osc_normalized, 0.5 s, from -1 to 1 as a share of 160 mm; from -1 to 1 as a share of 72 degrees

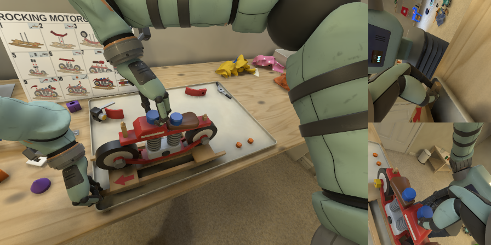R 469 -104 215, 1 -2 -100, -92 -40 0, 23, tips 13 22 104, 21 56 105, 6 58 105. L 416 50 32, 0 -34 -94, 100 -2 0, 1, tips 14 -29 104, 14 -48 105, 5 -38 53. Base. Head -25 31. Camera 237 -39 454, 58 -37 -73, -41 -90 13

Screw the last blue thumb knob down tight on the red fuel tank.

[-0.004, -0.002, -0.005, -0.002, -0.003, -0.673, 0.80, 0.000, 0.000, 0.000, 0.000, 0.000, 0.000, 0.000, 0.000, 0.000, 0.000, -0.002, 0.000, 0.000, 0.000, 0.000, 1.00, 0.000, 0.000, 0.000, 0.000, 0.000, 0.000, 0.000, 0.000, 0.000, 0.000, 0.000, 0.000, 0.000, 0.000]
